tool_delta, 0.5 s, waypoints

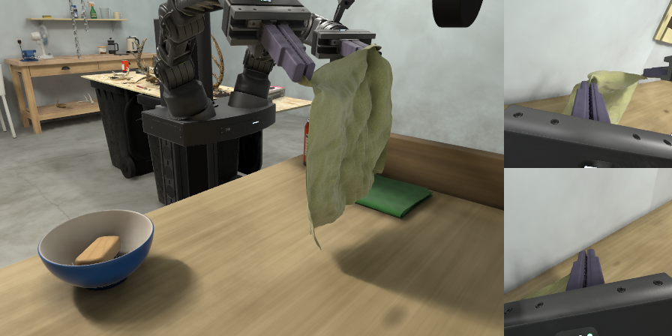R 58 48 459, 33 44 -84, -93 0 -36, 2. L 201 51 657, 19 14 -97, -98 0 -20, 2. Camera 339, 0 36 93, 100 0 0

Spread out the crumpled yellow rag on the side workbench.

R500502499500500500503 L500500501500500500498
